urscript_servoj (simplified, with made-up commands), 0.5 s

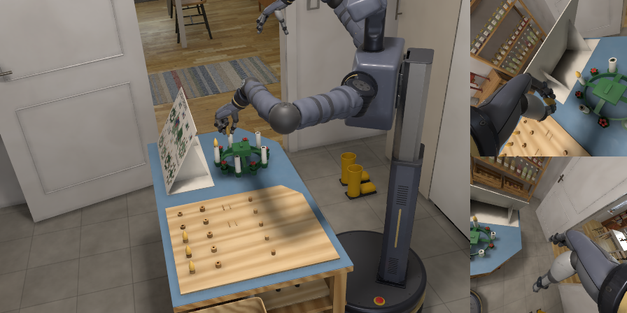R joints 125 45 -81 107 -90 97 -118, 481 -167 481, 0 0 -100, 100 0 0, 96, tips 15 -12 123, 21 106 124, 4 106 125, -13 107 122, -28 104 102. L joints 111 63 -110 119 64 -67 67, 530 261 236, 0 1 -100, -100 -6 0, 10, tips 15 -34 124, 25 -57 126, 6 -60 125, -10 -42 56, -22 -41 51. Torso joints 744. Base. Camera -154 1746 1161, 35 -77 -54, -93 -36 -8
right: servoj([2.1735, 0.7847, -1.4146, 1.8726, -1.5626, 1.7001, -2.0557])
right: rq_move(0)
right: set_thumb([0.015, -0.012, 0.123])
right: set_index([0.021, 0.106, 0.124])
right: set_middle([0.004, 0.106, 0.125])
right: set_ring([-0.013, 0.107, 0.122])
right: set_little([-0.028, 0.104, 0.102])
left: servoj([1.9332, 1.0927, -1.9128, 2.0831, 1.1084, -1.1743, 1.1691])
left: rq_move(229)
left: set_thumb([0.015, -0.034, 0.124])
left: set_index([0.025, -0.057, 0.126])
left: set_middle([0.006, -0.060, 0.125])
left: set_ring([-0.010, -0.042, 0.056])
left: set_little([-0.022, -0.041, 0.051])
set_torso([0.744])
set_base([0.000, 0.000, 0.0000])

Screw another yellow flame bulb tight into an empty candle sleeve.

right: servoj([2.1738, 0.7860, -1.4139, 1.8726, -1.5617, 1.7002, -2.0564])
left: servoj([1.7701, 0.9887, -1.9944, 2.1090, 0.8635, -1.0970, 1.4045])
left: rq_move(255)
left: set_thumb([0.018, -0.047, 0.120])
left: set_index([0.023, -0.050, 0.123])
left: set_middle([0.006, -0.055, 0.122])
left: set_ring([-0.010, -0.043, 0.056])
left: set_little([-0.022, -0.042, 0.050])
set_base([0.000, 0.000, 0.0002])
